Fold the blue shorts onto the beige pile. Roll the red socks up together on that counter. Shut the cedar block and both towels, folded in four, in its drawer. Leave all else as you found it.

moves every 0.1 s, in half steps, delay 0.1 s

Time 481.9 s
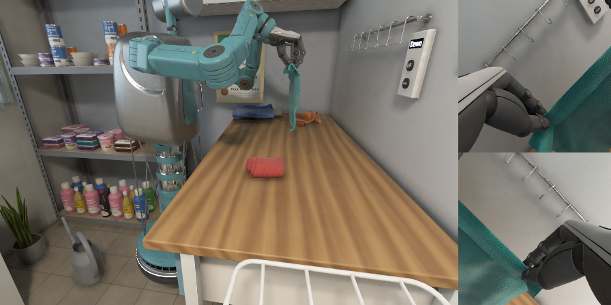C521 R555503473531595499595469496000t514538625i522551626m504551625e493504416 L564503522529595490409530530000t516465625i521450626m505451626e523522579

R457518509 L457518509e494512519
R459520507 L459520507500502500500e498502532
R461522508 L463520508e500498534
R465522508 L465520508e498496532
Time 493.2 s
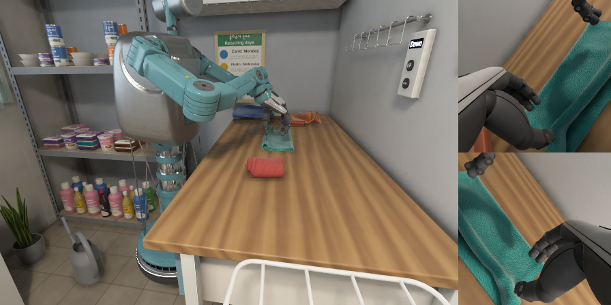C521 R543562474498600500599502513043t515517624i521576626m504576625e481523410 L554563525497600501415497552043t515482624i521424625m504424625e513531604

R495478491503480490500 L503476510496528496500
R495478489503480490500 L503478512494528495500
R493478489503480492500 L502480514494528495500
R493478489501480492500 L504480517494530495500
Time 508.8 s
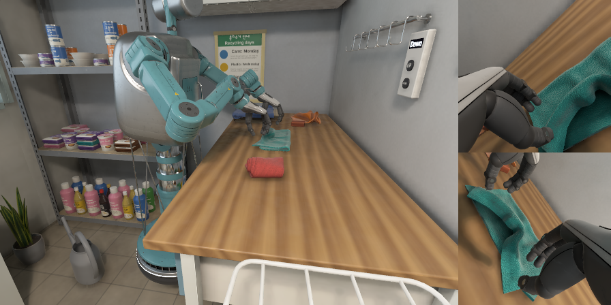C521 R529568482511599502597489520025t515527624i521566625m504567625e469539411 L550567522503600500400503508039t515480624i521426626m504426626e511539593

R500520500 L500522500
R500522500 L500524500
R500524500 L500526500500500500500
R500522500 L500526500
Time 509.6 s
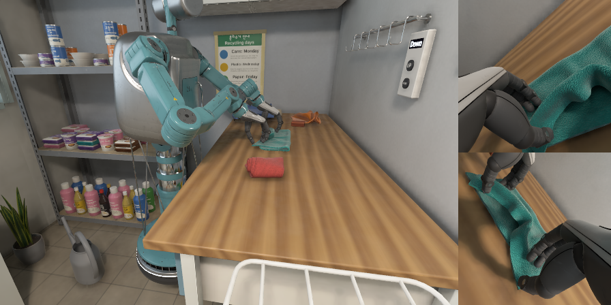C521 R528576482512599502598488518025t515527624i521566625m504567625e466542412 L549576522503600500400503501039t515480624i521426626m504426626e508543593

R500502500
hold
R500500500
hold
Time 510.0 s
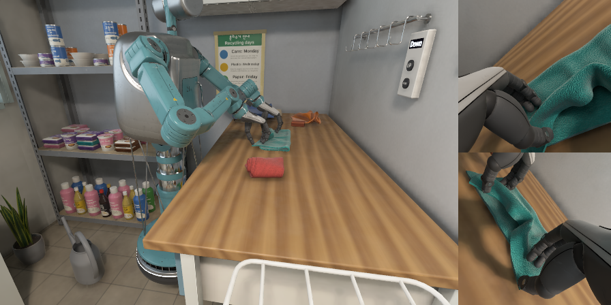C521 R528576482512599502598488518025t515527624i521566625m504567625e466542412 L549576522503600500400503501039t515480624i521426626m504426626e508543593

R500502500
hold
R500504500
hold
R500504500
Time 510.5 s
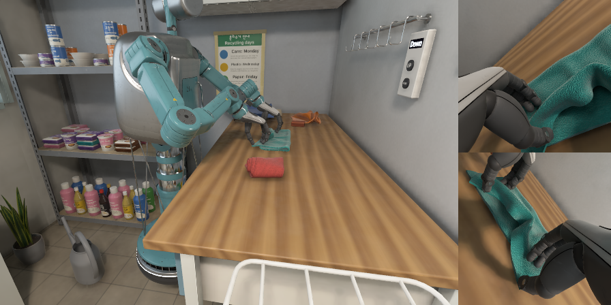C521 R529576482512599502598488518025t515527624i521566625m504567625e465542412 L549576522503600500400503501039t515480624i521426626m504426626e508543593

hold
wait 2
R502502500t500504500i500496500m500496500
R504504500
R506504501i500495500m500496500
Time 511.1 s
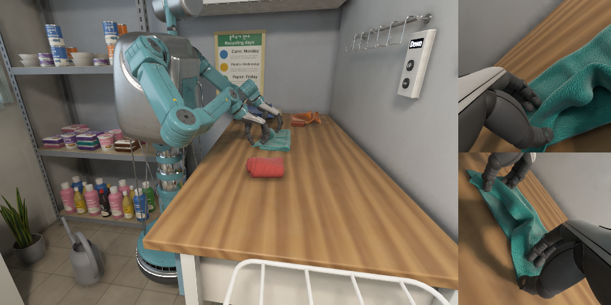C521 R529577482512599502598488518022t515528624i521565625m504565625e465542412 L549576522503600500400503501039t515480624i521426626m504426626e508543593

R506502501t500503500i500495500m500495500
R506504501t500503500i500495500
R506504501i500495500m500496500
R506504501t500503500i500495500m500495500
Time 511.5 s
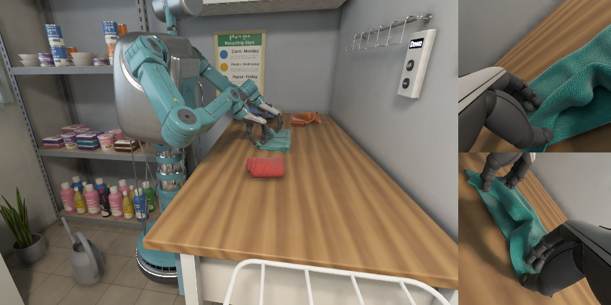C521 R530577483512599502598488518012t515532624i521559625m504560625e466542413 L549576522503600500400503501039t515480624i521426626m504426626e508543593

R506504501t500503500i500495500
R504504500t500503501i500494500m500496501
Rt500503500i500494499m500496500
R500506500t500504500i500494499m500495500
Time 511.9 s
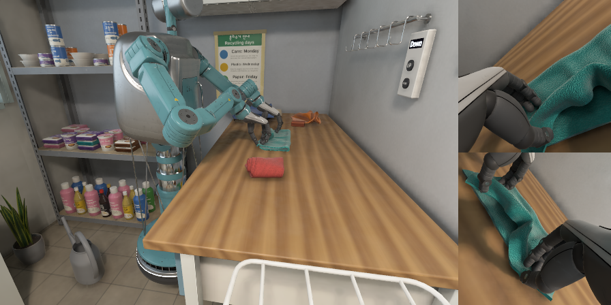C521 R531577483512599502598488518003t515535625i521553626m504555625e467542413 L549576522503600500400503501039t515480624i521426626m504426626e508543593

Rt500506500i500494499m500495500
Rm500495500
Rt500506500m500495500
R498506500t500508499m500499499
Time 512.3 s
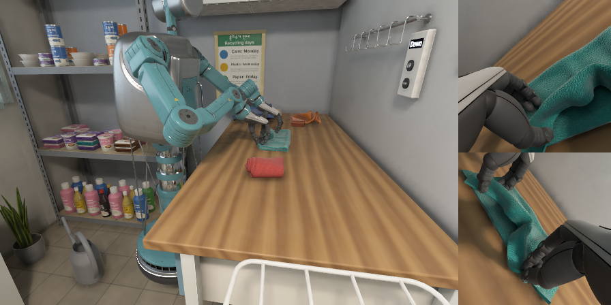C521 R531577483512599502598488518000t515538625i521549625m504551626e467542413 L549576522503600500400503501039t515480624i521426626m504426626e508543593

Rt500509499
Rt501510497i499496499m500495498
Rt502523490i498487494m501490496
Rt504534482i497479489m501485493
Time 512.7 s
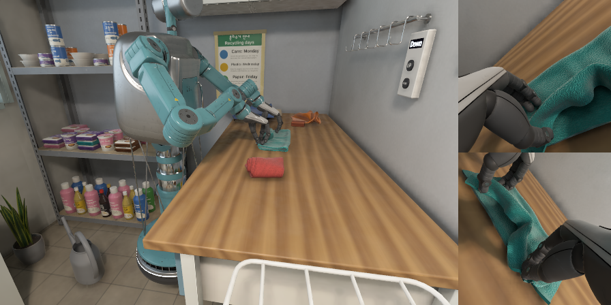C521 R531577483512599502598488518000t515540626i521548625m504552626e467542413 L549576522503600500400503501039t515480624i521426626m504426626e508543593

Rt505538479i497477487m501485492
Lt500497500i500504500m500504500
Ri497479488 Lt500495500i500506500m500506500
Li500506500
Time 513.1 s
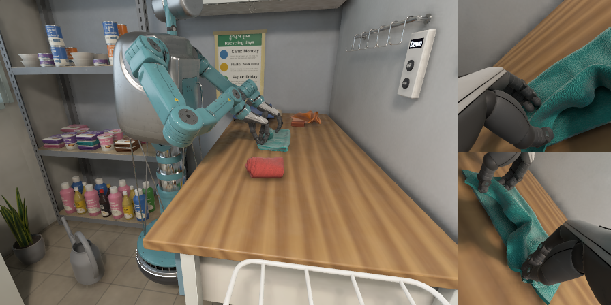C521 R531577483512599502598488518000t514541625i521546624m506550626e467542413 L549576522503600500400503501034t515478624i521429626m504429626e508543593

Lt500496500i500506499m500506499
Lt500496500i500506499m500506499
Lt500496500i500506500m500506500
Lt500496500m500505500
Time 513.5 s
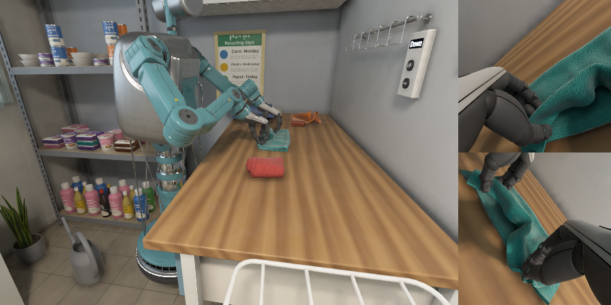C521 R531577483512599502598488518000t514541625i521546624m506550626e467542413 L549576522503600500400503501023t515474624i521435625m504435625e508543593

Lt500496500i500504500m500505500
Lt500496500i500506500m500505500
Lt500495500m500505500
Lt500495500i500505500m500505500
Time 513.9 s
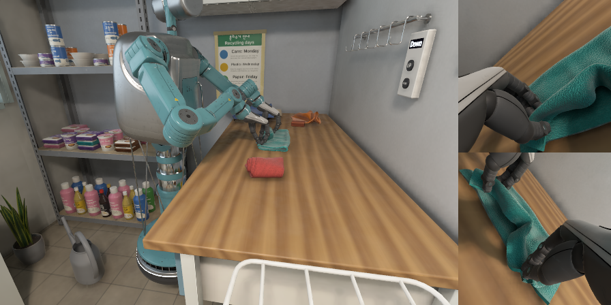C521 R531577483512599502598488518000t514541625i521546624m506550626e467542413 L549576522503600500400503501014t515470624i521441626m504441625e508543593

Lt500495500i500506500m500505500
Lt500495500i500506500m500506500
Lt500494500i500507500m500506500
Lt500493499i500508498m500506499
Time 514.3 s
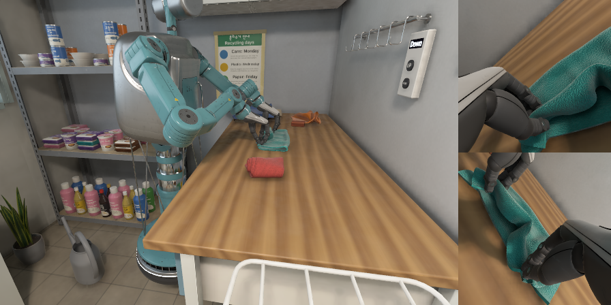C521 R531577483512599502598488518000t514541625i521546624m506550626e467542413 L549576522503600500400503501005t515466625i521446626m504446626e508543593

Lt500496499i500505499m500503499
Lt501481494i499513495m501508496
Lt503468487i497520491m501512494
Lt505459480i496526487m501515492
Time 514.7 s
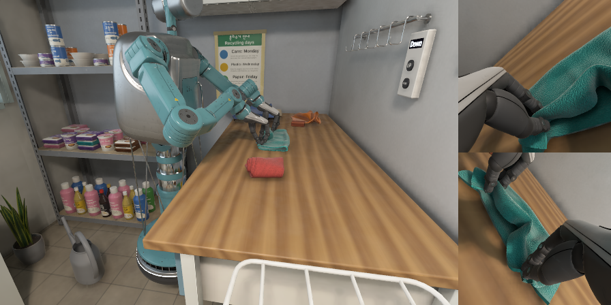C521 R531577483512599502598488518000t514541625i521546624m506550626e467542413 L549576522503600500400503501003t515467626i522450626m504449626e508543593

Lt504459480
hold
hold
Lt504459480
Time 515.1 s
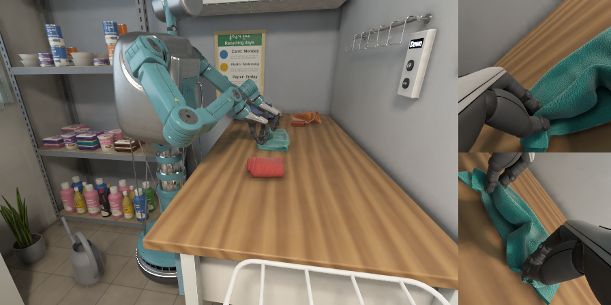C521 R531577483512599502598488518000t514541625i521546624m506550626e467542413 L549576522503600500400503501001t516466625i522450626m507450626e508543593

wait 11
R500502498502500502500 L502498500
R500498498502498504500 L502494500
R502492496500496504500 L500488498500502502500
R503486494500494504500 L500484498
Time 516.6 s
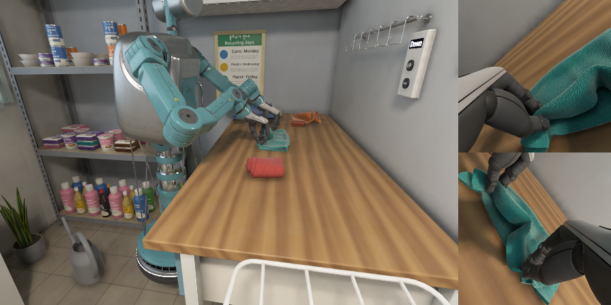C521 R531576483510599502598489519000t514541625i521546624m506550626e467541413 L549575522503600500400503502001t516466625i522450626m507450626e508542593

R503482494500494502500 L500482500500502502500
R505480494500494502500 L500482500500502502500e510488501
R505480494500494504500 L502482500502502502500
R505482494500496504500 L502484500502502502500
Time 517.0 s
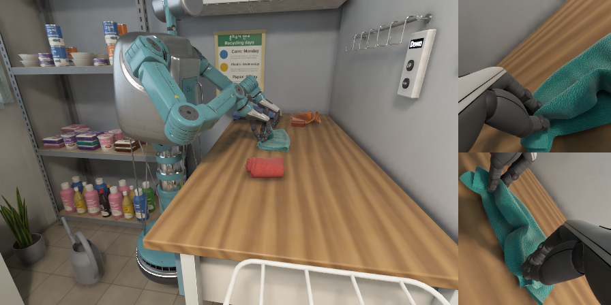C521 R532572481508600502597491523000t514541625i521546624m506550626e469538411 L549571522501600500400501503001t516466625i522450626m507450626e510540593

R502486496500496504500 L500488500500502502500
R502490498 L500490500
hold
R500498500 L500498500
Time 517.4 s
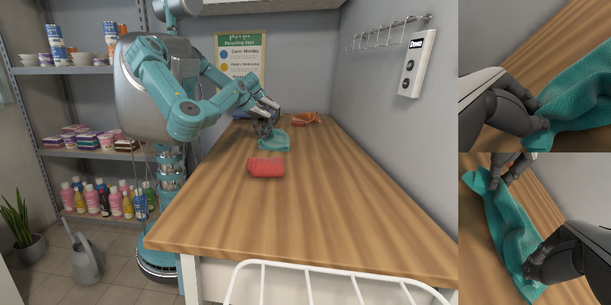C521 R532570481506600502596494526000t514541625i521546624m506550626e470537411 L549569522500600500400500504001t516466625i522450626m507450626e511539593

hold
R500500500
R500500500500498500500
R502498496500496502500 L502502500
R505496492500494502500 L502504500500502500500
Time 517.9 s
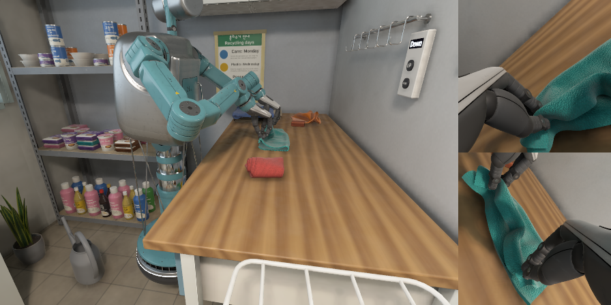C521 R533569480505600502596494527000t514541625i521546624m506550626e470536410 L550569522500600500400500505001t516466625i522450626m507450626e511540593

R507494491498490504500 L504508500
R509492489497488506500 L506510501500502502500
R510494487497486506500 L506512501500504500500
R510496485497486506500 L506512499500504500500
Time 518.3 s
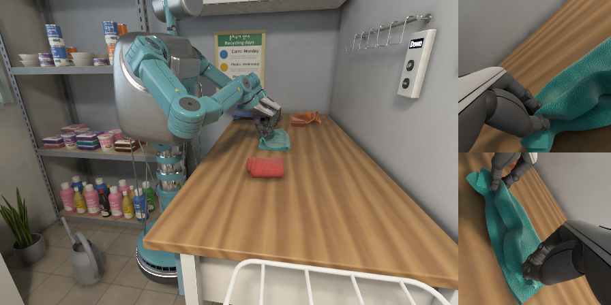C521 R534568478502600501594498535000t514541625i521546624m506550626e471533408 L551571522500600500400500507001t516466625i522450626m507450626e511540593

R510498487497486506500 L506512499500504500500
R510502487497486506500 L506514499
R510506487497488508500 L508516501500502500500
R509508489497488508500 L506514501
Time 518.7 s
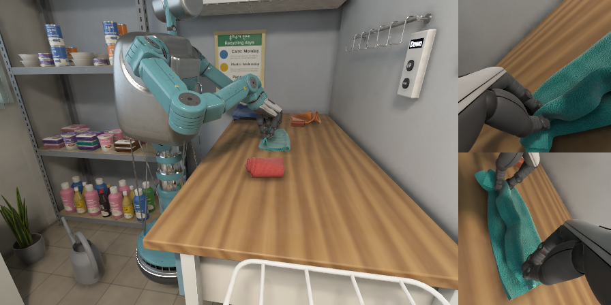C521 R536568475497600498590503544000t514541625i521546624m506550626e472531407 L552574522500600500400500509001t516466625i522450626m507450626e510540594

R507508491497490506500 L504512500500502500500
R507506493498492504500 L504510500
L502506500
hold
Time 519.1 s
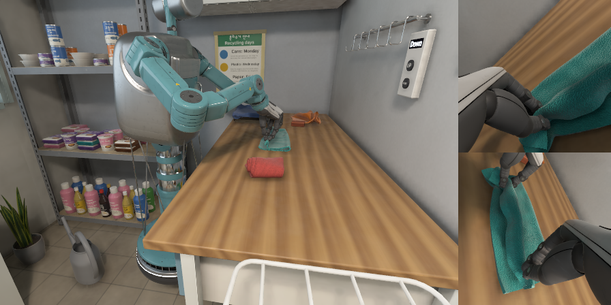C521 R537570474494600497587507549000t514541625i521546624m506550626e473530407 L553575522500600500400500510001t516466625i522450626m507450626e510541594

hold
hold
R498508502502500498500
R496516502502500496500
R494518501502500496500
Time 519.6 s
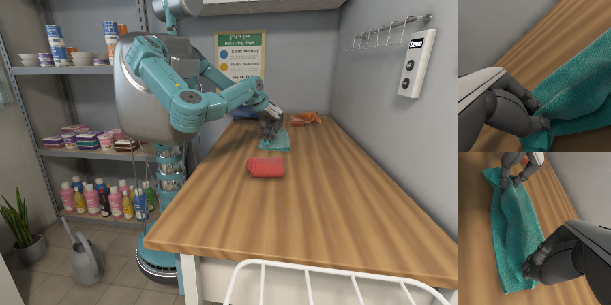C521 R537571474496600498587505549000t514541625i521546624m506550626e472531407 L553575522500600500400500510001t516466625i522450626m507450626e510541594

R496518502503500494500
R496518502503500494500
R496516502502500496500
R498510502502500498500
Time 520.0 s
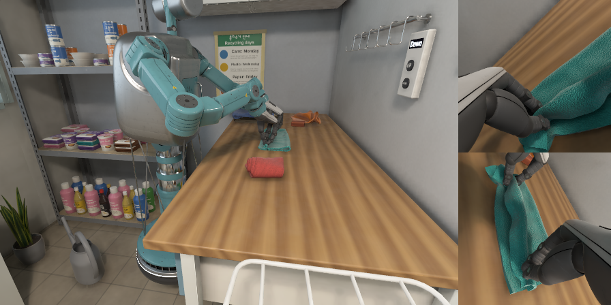C521 R536575474499600499587501549000t514541625i521546624m506550626e469533406 L553575522500600500400500510001t516466625i522450626m507450626e510541594

hold
hold
hold
hold
R500502500
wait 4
R498502500t505533483i497483491m499489494 Lt503464483i497522489m498511493
R496502498t503513493i499498497m499501497 L496502502t501483493i499502498m498498497
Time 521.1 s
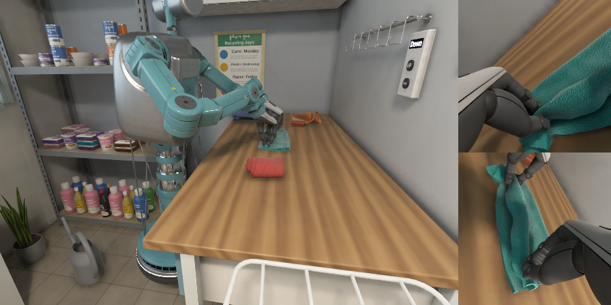C521 R536575474499600500587501549000t513542625i521546624m505550626e469533406 L553575522500600500400500510001t516466625i522449626m506450626e510541594

R494502497t502490500i501516502m499516501 L494502501t499507498i500483501m498479501
R494500497t504480502i500523502m501519501 L494502501t500516499i500482499m500477500
R494500497t503476502i500518501m500518501 L494500501t499520500i499478499m500478500
R494500497t501486500i499517499m501514499 L494500501i499482498m500490499
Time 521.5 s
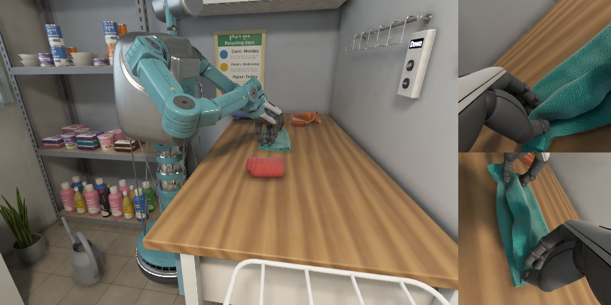C521 R535575474499600500587501549020t515529625i521564626m504566625e468533406 L551575522500600500400500510032t515477624i521432625m504428626e509541594

R494500497t500495500i499512499m501510499 L494500501t500505500i500492500m500497500
R494500495 L494500501i500499500m500501500
L494500501t500498500i500503501
R496500498i500501500m500500501 L494500501
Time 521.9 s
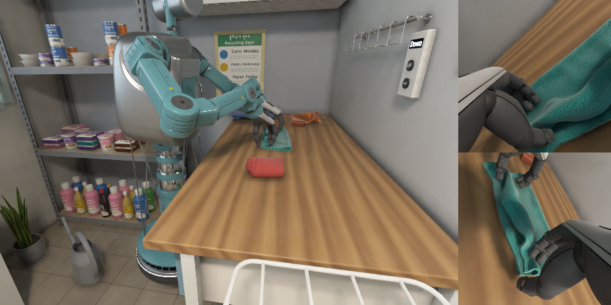C521 R533575473499600500587501549036t515524624i521575625m505575624e467533405 L550575522500600500400500510042t515482624i521424625m504425625e509541595

R494500497i500499501m500498501 L494502501
Ri500498501m499497501 L492504501
Ri500497501m499496500 L492504501
Ri500497500m499495500 L494504501
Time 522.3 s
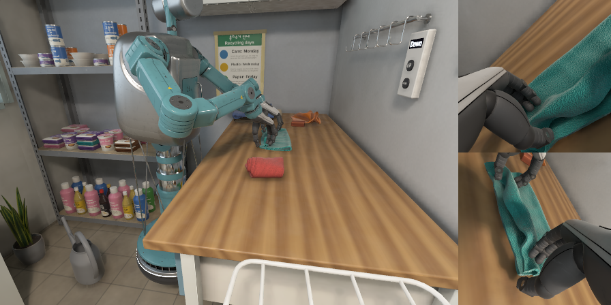C521 R533575473499600500587500549033t515524625i521573626m504573626e466532404 L548576522500600500400500510041t515481624i521425626m504425625e508542595

Ri500497500
Ri501497500m500496500 L498502500
L498502500
Rm500497499
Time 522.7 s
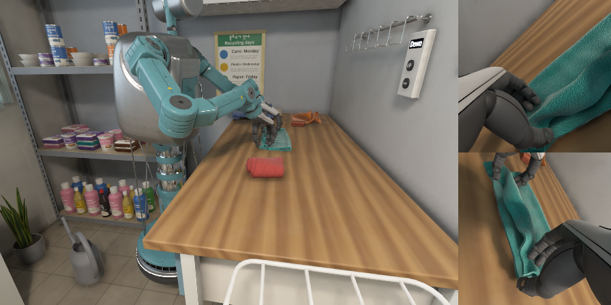C521 R533575473499600500587501549030t515524625i521569625m504569626e466532404 L548576523500600500400500510041t515481624i521425626m504425625e508542595

Ri500499500
Li501501499
Rm501499500
R500498500m501500500 L500498500
R500492500i500501500 L500494500
R500486500 L500486500
R500478500m500501500 L500478500
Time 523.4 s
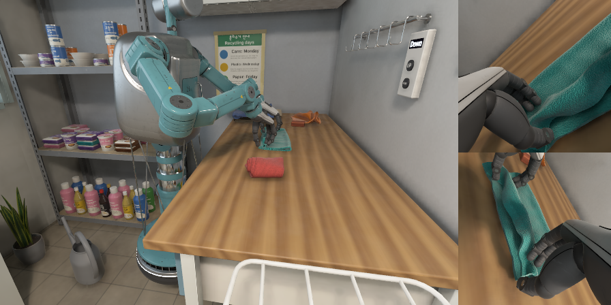C521 R533573473499600500587501549029t515524625i521569625m505568625e466532404 L548574523500600500400500510040t515481624i522426625m504425625e508542595

R500474500 L500474500
R500474500 L500474500i499499501
R500476500500498498500 L500474500500506500500
R502476500500492498500 L502474500500514498500
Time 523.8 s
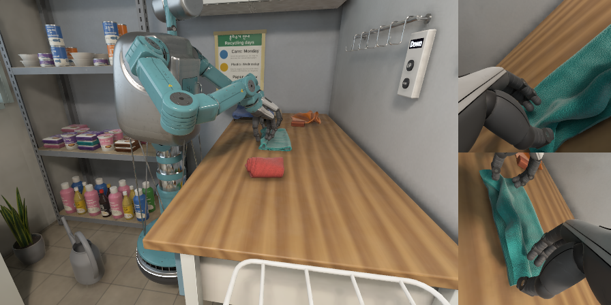C521 R533568473500600500587500550029t515524625i521569625m505569625e467530403 L548569523500600500401500511041t515481624i521425625m504425625e510540595

R502476500502488498500 L502476502498522498500
R504476502502486498500 L502478504498528498500
R506478503502484498500 L503476506498530498500
R506478505502484498500 L505476507498530498500
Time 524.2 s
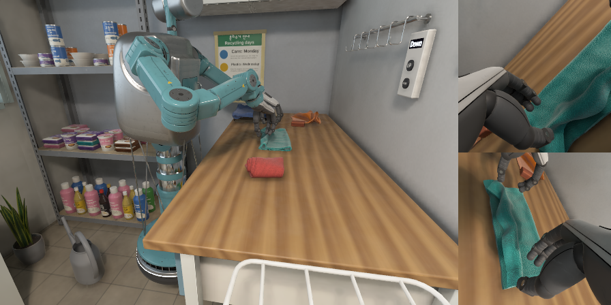C521 R534563473501600501581498558029t515524625i521569625m505569625e468527402 L548564523502600499405502530041t515481624i521425626m504425625e510537600

R508478505502484496500 L507476509498530498500
R509480505502484496500 L507478509498530498500
R509480505502484498500 L507478511498530496500
R511480507502484498500 L509478513498530496500e500472534
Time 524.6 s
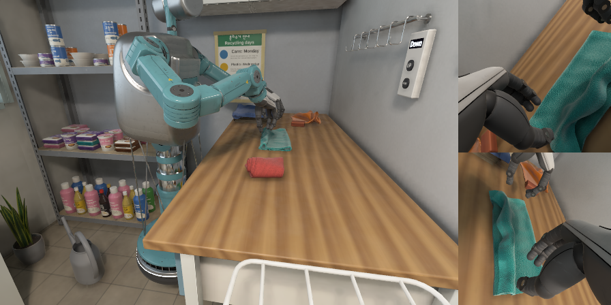C521 R535559474503600503574496568029t515524625i521569625m505569625e470525402 L550559525503600497414504550041t515481624i521425626m504425625e510533607

R513480508502484498500 L511478513498530498500
R515480508502484498500 L510478515498528498500
R513482508500484498500 L511482513498526498500
R509488505500488498500 L507486511498520498500
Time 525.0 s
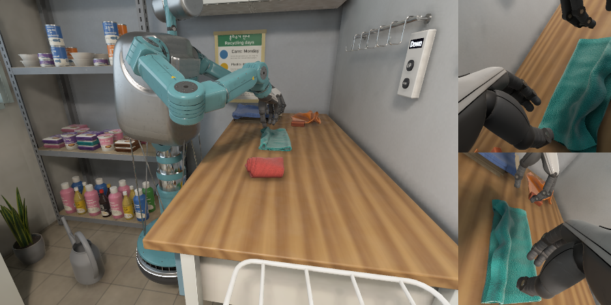C521 R538555476504600505565494576029t515524625i521569625m505569625e473523404 L552555528505600496426507567041t515481624i521425626m504425625e510528614

R506492503500494498500 L505490507500512500500
R504496502 L502496502500506500500
hold
hold
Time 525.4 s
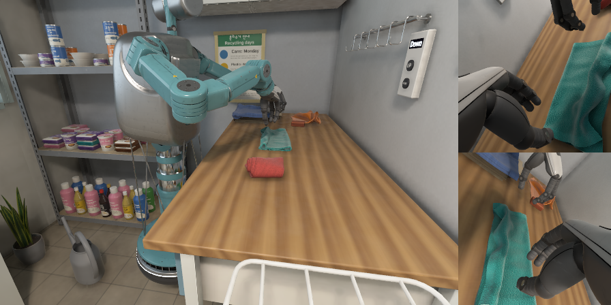C521 R539554477505600505563493578029t515524625i521569625m505569625e474523404 L553554529505600495431507572041t515481624i521425626m504425625e510526615

hold
R493500489502502500500 L501500494500506500500t500501500m500499500
R488500479502504498500 L501500488502514500500
R482498466502508498500 L500502478502522500500
R479496457502512498500 L501504472502526502500
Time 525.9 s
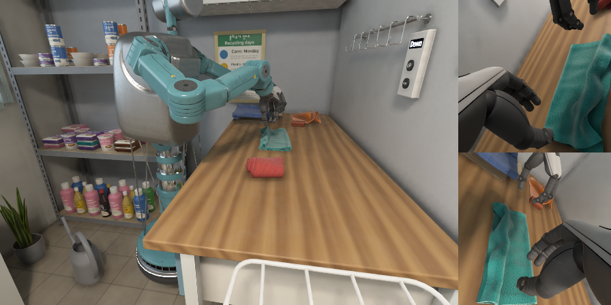C521 R538553474505600506564492576029t515524625i521569625m505569625e470522401 L553554527505600495436507576042t515481624i521425626m504425625e511526613

R479496457502512498500 L502504468502530502500
R480498462502512498500 L501504470502530500500
R482498466502512498500 L501506470500530500500
R483498468502512498500 L500506468500530500500
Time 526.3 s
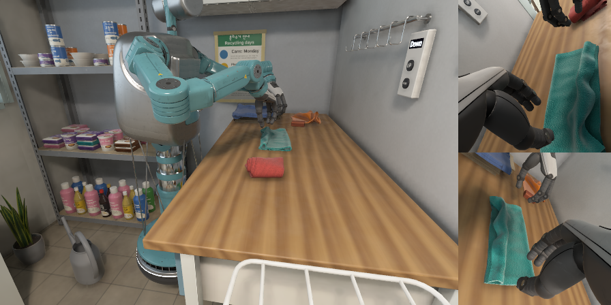C521 R533553465508599507571490570029t515524625i521569625m505569625e461520395 L553555521503600496453505588042t515482624i521425626m504424625e514525608

R487500474502512498500 L500508468502530500500
R490498479502510496500 L500508468502530500500
R493498487502510498500 L499510470502530500500
R495500491502510498500 L497512470502530500500
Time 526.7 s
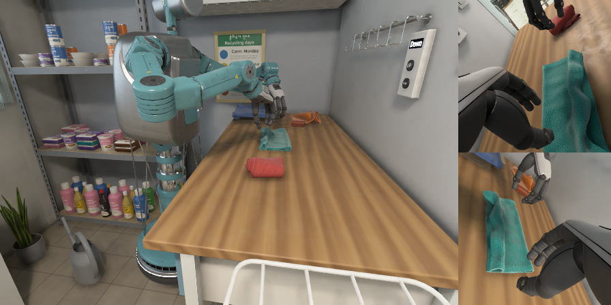C521 R531552460510599508576487564029t515524625i521569625m505569625e455519392 L553556514501600496475504597042t515482624i521425626m504424625e517525601

L496518465502528500500
L494524461502526500500
L495532459502526500500
L496538461504528500500
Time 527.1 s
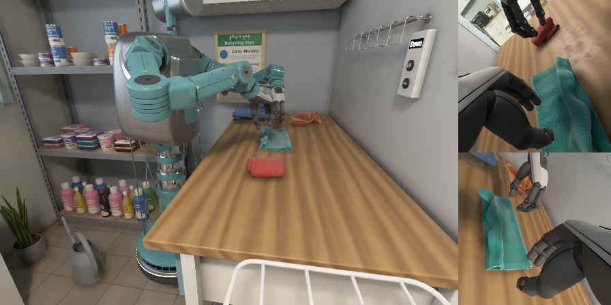C521 R530552459511599509578486561029t515524625i521569625m505569625e454519392 L552561506500600498495502600042t515482624i521425626m504424625e520526591

L496540467504528500500
L497536475502524498500
L498534486500516498500
L498530496500508500500
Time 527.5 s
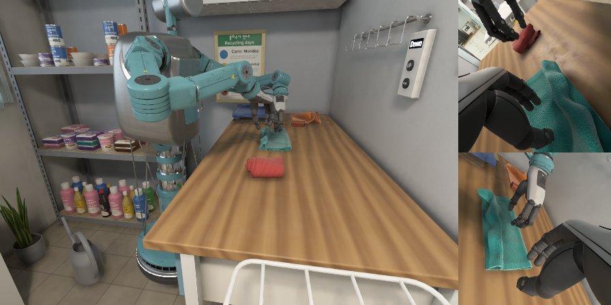C521 R530552459511599509578486561029t515524625i521569625m505569625e454519392 L551570500500600500515500599042t515482624i521425626m504424625e520528583

L500526500
L502522500
L500518500
L500512500
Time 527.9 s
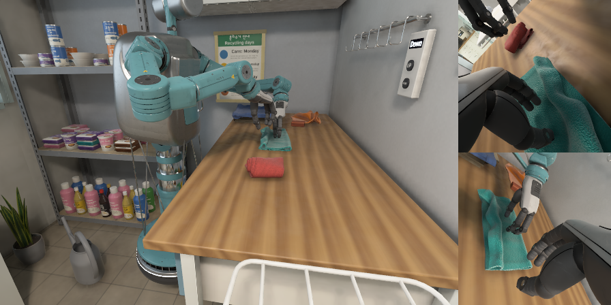C521 R530552459511599509578486561029t515524625i521569625m505569625e454519392 L551574500500600500516500599042t515482624i521425626m504424625e519530582

L500506500
hold
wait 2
L500500500
L500504500
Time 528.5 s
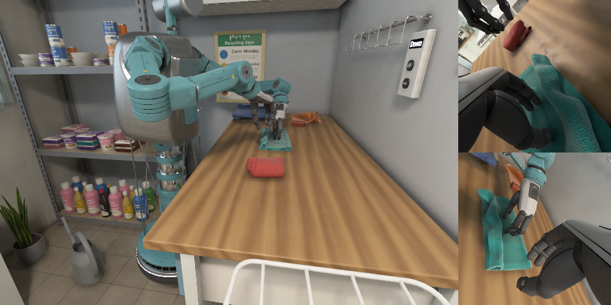C521 R530552459511599509578486561029t515524625i521569625m505569625e454519392 L551575500500600500516500599042t515482624i521425626m504424625e519530582

L500506500
L500508500
L500508500
L500506500
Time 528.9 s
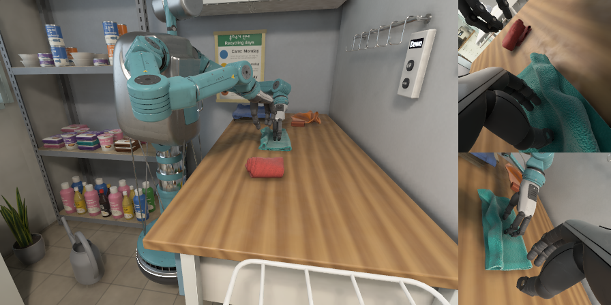C521 R530552459511599509578486561029t515524625i521569625m505569625e454519392 L551577500500600500516500599042t515482624i521425626m504425625e518531581

L500506500
hold
Li501499499
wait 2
Lt500495500i500503500m500504500
hold
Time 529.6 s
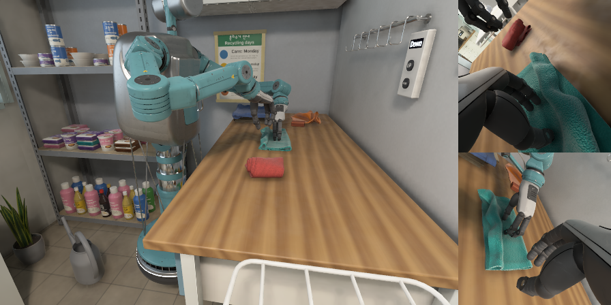C521 R530552459511599509578486561029t515524625i521569625m505569625e454519392 L551577499500600500516500599042t515482624i521425625m504425625e518531581

L500506502m500504500
Lt500496500i500503500m500504500
Lt500496500i500503500m500504500
L500508500m500504500
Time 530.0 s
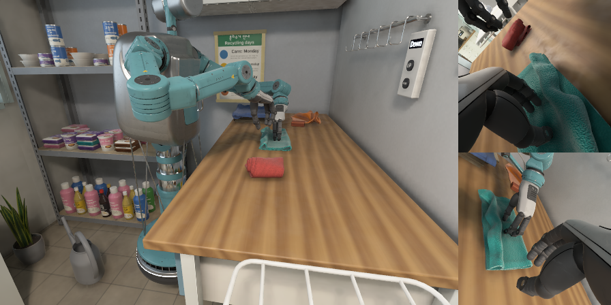C521 R530552459511599509578486561029t515524625i521569625m505569625e454519392 L551577500500600500516500599034t515478624i521428625m504429625e518531581

Lt500496500i500503500m500504500
Lt500496500i500503500m500504500
Lt500495500m500504500
L500506502t500495500i500503501m500504501
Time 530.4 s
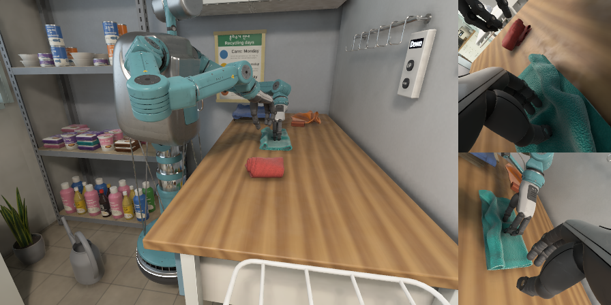C521 R530552459511599509578486561029t515524625i521569625m505569625e454519392 L551577499500600500516500599028t515475624i521432625m504433625e518531581

Lt500495500m500504501
Lt500495500i500504500m500505500
L500508502t500495500i500506500m500506500
Lt500494500i500506500m500506500
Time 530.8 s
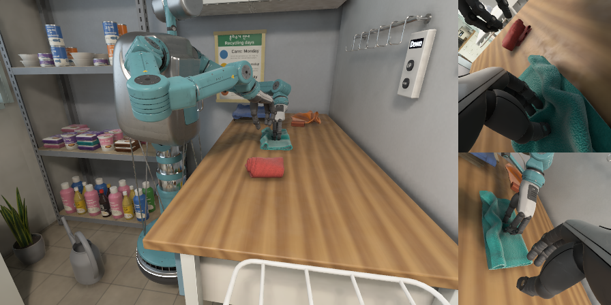C521 R530552459511599509578486561029t515524625i521569625m505569625e454519392 L551577499500600500516500599020t515471625i521435625m504437626e518531581

Lt501494500i500505500m500506500
Lt501493500i500506500m500506500
Lt501492499i500506499m500506499
L500508502t500497499i500506500m500507499
